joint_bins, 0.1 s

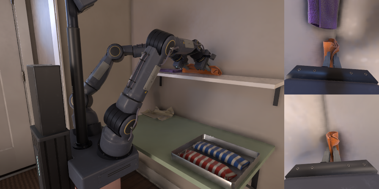R joints -9 24 2 71 -40 33 -67, 692 -224 405, 85 0 -53, -53 0 -85, 9. L joints -40 49 -2 49 -57 52 -38, 691 -70 404, 85 0 -52, 52 0 85, 8. Torso joints 460. Base. Camera -326 -787 489, 64 74 -22, 76 -65 -1

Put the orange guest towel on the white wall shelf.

128 128 129 127 129 134 125 11 129 128 130 128 131 130 127 10 128 128 128 128
